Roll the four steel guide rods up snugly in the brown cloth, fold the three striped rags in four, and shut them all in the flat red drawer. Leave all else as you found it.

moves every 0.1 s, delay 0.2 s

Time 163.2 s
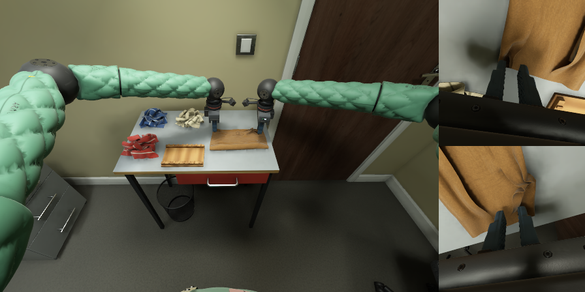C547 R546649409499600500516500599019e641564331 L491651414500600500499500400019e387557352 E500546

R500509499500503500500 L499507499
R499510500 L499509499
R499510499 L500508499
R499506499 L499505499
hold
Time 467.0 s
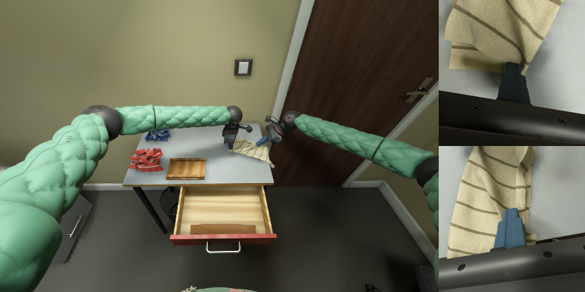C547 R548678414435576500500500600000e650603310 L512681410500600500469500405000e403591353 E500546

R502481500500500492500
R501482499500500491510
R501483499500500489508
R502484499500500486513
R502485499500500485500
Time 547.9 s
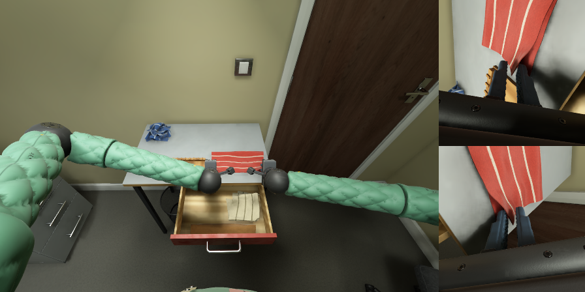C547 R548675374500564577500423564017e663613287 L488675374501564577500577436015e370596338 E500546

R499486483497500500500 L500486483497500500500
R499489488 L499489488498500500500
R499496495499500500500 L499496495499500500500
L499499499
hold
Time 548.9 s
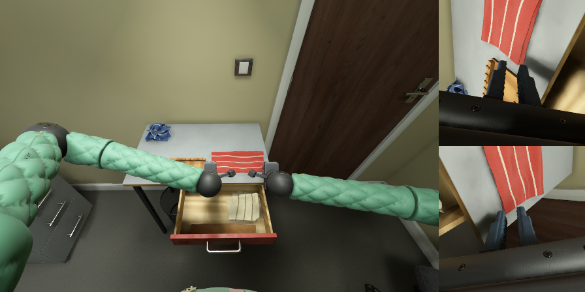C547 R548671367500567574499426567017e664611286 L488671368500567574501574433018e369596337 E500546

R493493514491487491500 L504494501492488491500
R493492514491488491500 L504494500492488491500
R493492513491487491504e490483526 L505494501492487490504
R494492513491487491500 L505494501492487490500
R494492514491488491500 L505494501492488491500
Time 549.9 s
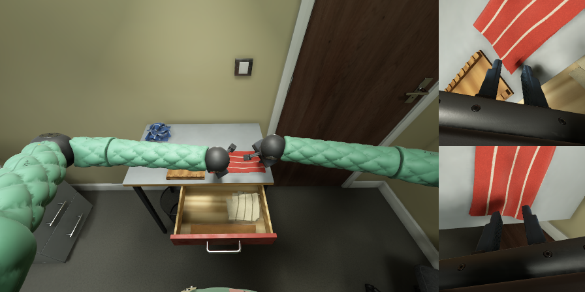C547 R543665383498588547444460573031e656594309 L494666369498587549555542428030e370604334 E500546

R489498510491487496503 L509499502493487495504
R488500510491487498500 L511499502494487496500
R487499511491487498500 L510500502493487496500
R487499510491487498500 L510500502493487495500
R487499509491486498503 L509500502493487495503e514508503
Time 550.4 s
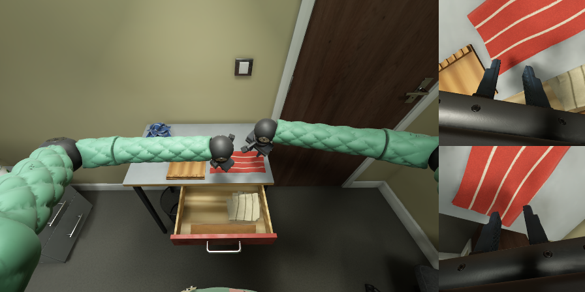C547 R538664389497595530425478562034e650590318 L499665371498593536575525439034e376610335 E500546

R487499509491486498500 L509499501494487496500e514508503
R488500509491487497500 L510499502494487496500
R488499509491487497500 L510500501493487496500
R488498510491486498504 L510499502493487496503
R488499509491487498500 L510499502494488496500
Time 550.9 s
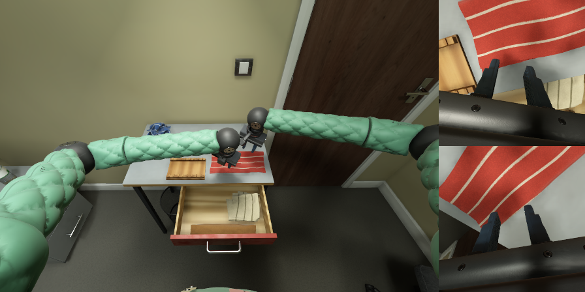C547 R531665395496599513411491544037e640587327 L504666372499597523590512457037e382615335 E500546

R487500508491487498500 L511500502494487496500
R487504505493487498500 L511505502494487497500
R486508501495488499503e478503514 L512509502495488498504
R486511498497489499500 L512512502496489499500
R485511498497488500500 L513511502496489499500
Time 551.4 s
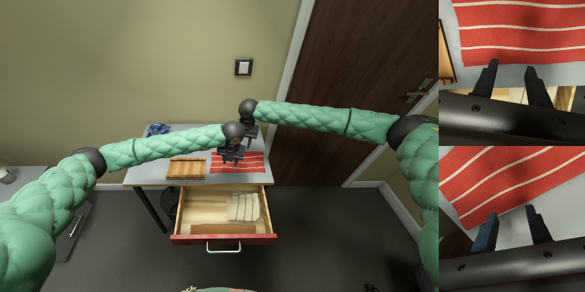C547 R525666399498600496402499522044e630587335 L511668373500599511598502479044e390621335 E500546

R484512497496488500500 L513511502496488499500
R487510498496490499500 L511511502496489499500e517509501
R491505498498493500500 L507507500497493500500
R497500499
hold
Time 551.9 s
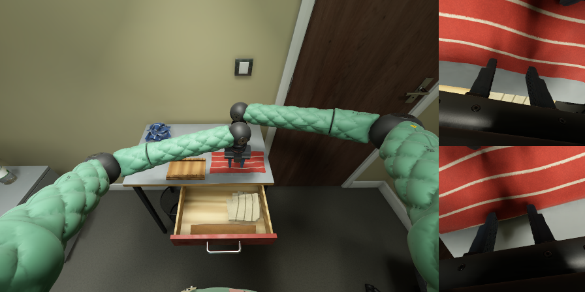C547 R518673398500599489400500502044e622589339 L517674375500600503600500499044e398626335 E500546

hold
R499505499 L500503499
R499511499500500499500 L500508499501500499500
R499514498 L500511499
R498512498 L499509499
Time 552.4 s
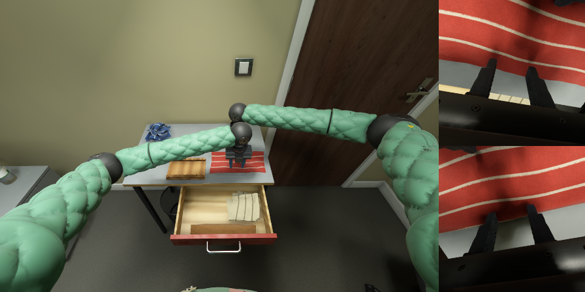C547 R518675398500599490400500501044e622591339 L518676375500600503600500500044e398627334 E500546

R499508498 L499505498500501500500
hold
hold
hold
hold
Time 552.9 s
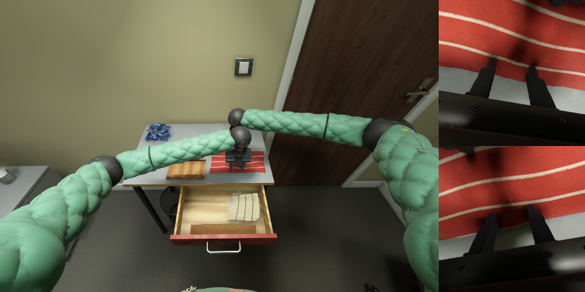C547 R518679398500599489400500501043e621593338 L518679374500600504600500499044e398628333 E500546

L499499500
R499500499 L499500500
R499502499 L500502499
R499502498 L500502499
R499502498 L499502499
L499502499
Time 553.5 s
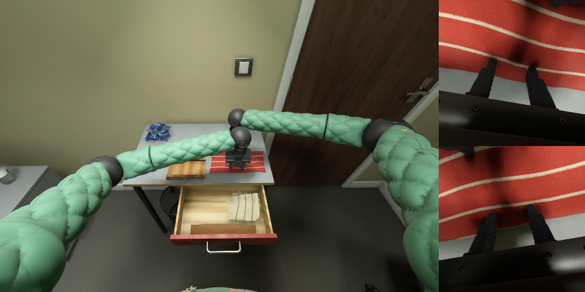C547 R518680398500599489400500501043e621593338 L518680375500600504600500499044e398629333 E500546

L499502499
R499502499
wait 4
R500502499500500500494 L499503499500500500493
hold
L499502499
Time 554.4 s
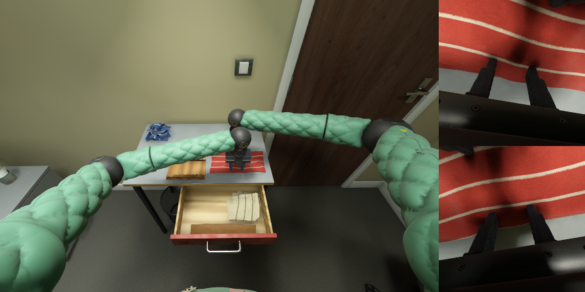C547 R518680399500599490400500501043e621593339 L518680375500600504600500499044e398629334 E500546

L499502499500500499504
hold
hold
hold
hold
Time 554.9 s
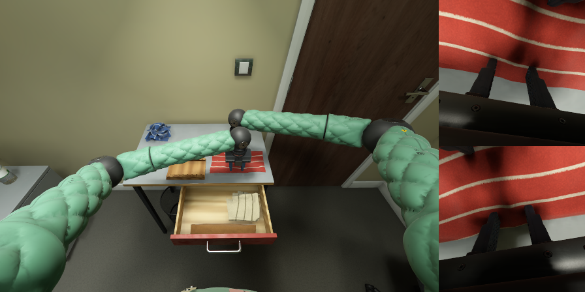C547 R518680399500599490400500501038e621594339 L518680375501600503600499499038e398629333 E500546

R499502498500500499493 L500503499501500500504
hold
L499502499
L499502499500499499490
R500502499500500500494
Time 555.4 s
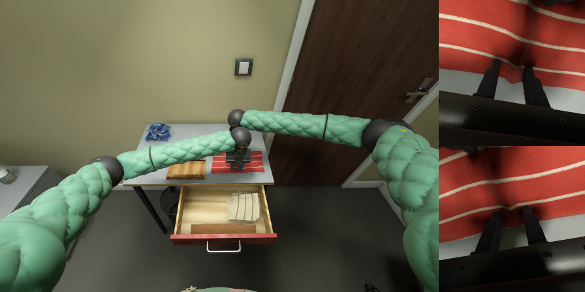C547 R518680399500599490400501501031e621593339 L518680375500600504600500499032e398629334 E500546

L499502498500500500503
hold
hold
R500502498499500500493 L500503499500500500492
hold
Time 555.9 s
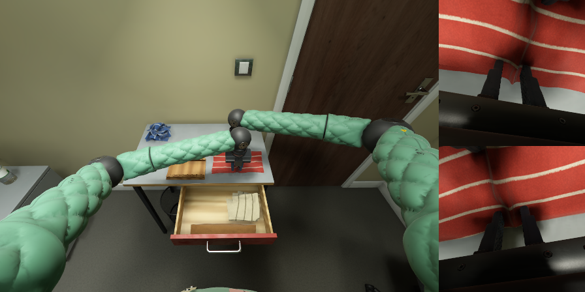C547 R518680399500600490400500500026e621593339 L518680375500600504600500499027e398629333 E500546

L499502499
hold
R500502499500500499493 L499502499500500500494
hold
hold
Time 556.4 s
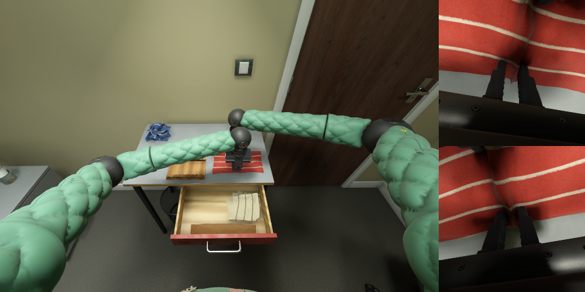C547 R518680399500599490400500500013e621593339 L518680375500600504600500499014e398629333 E500546

L500503498
R500502498500500500496 L500503498500500499495
hold
L499502499500500500500
R500503499
R500503499500500499495
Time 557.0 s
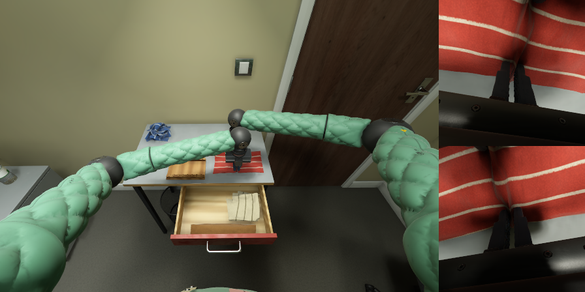C547 R518680398500599490400500500008e621594339 L518680375501600504600499499008e398629333 E500546

R501502498 L499503499
R500502498
hold
hold
R500502499499500500490 L499502498
hold
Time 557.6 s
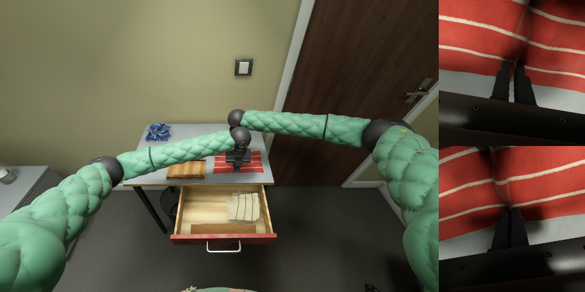C547 R518680399501600490400501500002e621593339 L518680375500600504600500499008e398629333 E500546

R500503498500500500500
L499503499
R500502499
hold
hold
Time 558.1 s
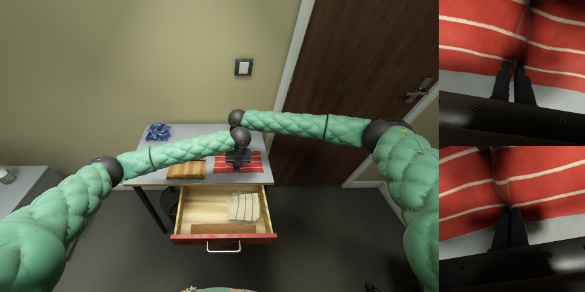C547 R518680399500599490400500500002e621594339 L518680375501600504600500499008e398629333 E500546

L499502499
hold
hold
hold
L499503499
hold
hold
hold
R500503499 L499502499
hold
hold
R500502499 L499503499
hold
hold
hold
L499502498
hold
L499503499
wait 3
L499502499
hold
R500503498
L499503498
R500502499
hold
L499502499
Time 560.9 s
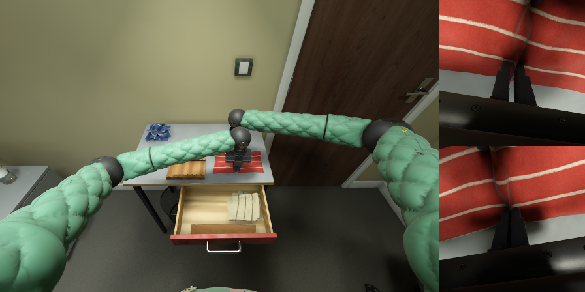C547 R518680399500599490400500500002e621594339 L518680375501600504600499499008e398629333 E500546

hold
hold
L499503499
hold
hold
hold
R500503499 L499502499
hold
hold
R500502499 L499503499
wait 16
L499499499
hold
L499499499500500500495
L499499499
hold
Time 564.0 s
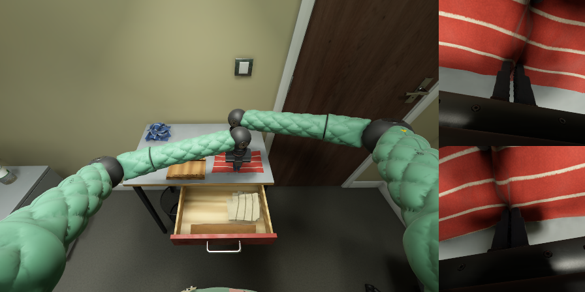C547 R518680398500599490400500500002e621594339 L518680375500600503600500499007e398629333 E500546

hold
hold
L500499499500500500505
hold
L499499499500500500495
hold
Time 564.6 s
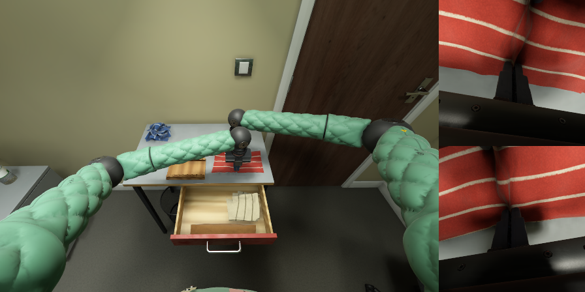C547 R518680398500599490400500500002e621594338 L518680375500600503600500499005e398629333 E500546

hold
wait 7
L499500499
hold
hold
hold
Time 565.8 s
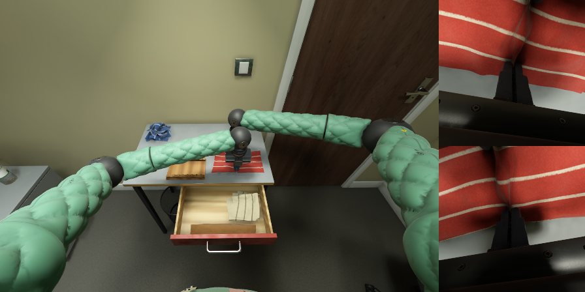C547 R518680398500599490400500500002e621594338 L518680375500600503600500499002e398629333 E500546

R500499498 L500499499
R500495498 L500497499501500500500
R499492499 L499494498
R499489499 L499491498
R499487498 L499488498
R499485499 L499486499
R499485499 L499486499
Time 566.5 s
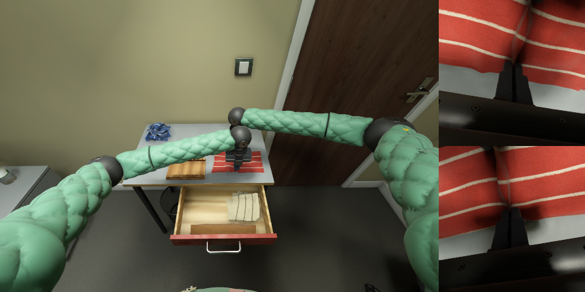C547 R518677398500599490400500500002e622592338 L518677374500600504600500499002e398628333 E500546

R499487499 L499486499
R499492499 L499491499
hold
R499498499
hold
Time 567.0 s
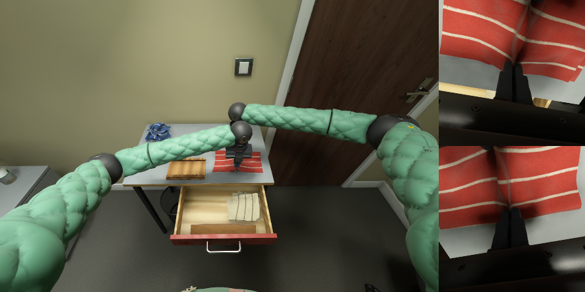C547 R518672398500599490400500500002e623590338 L518672375500600504600500499002e398627334 E500546

L500499499500500500513
R499500499
R500501499500501500500 L499500499500499500521
R500502499 L499501499
R499502500 L499502499499500500510
R499503499 L499503499
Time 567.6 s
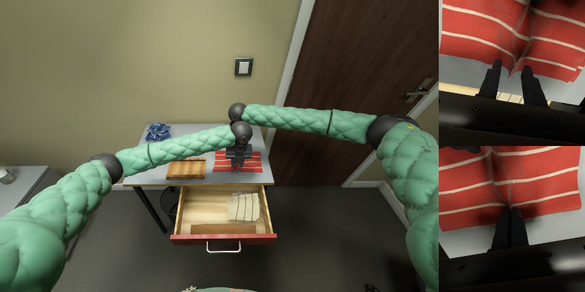C547 R518673398500599489400500501002e623590338 L518673375500600504600500500030e398627334 E500546

R499503499 L499505499500500500510
R499504499 L499505499
R499504499 L499505499
R499504499 L499505500
R499504499 L499506499
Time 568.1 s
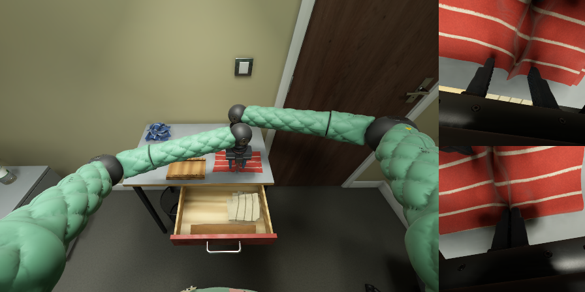C547 R518675398500599489400500501002e622592338 L518676375500600503600500500050e398628333 E500546

R499504499 L500506499
R499504499 L500505499
L499502499
L499500499
hold
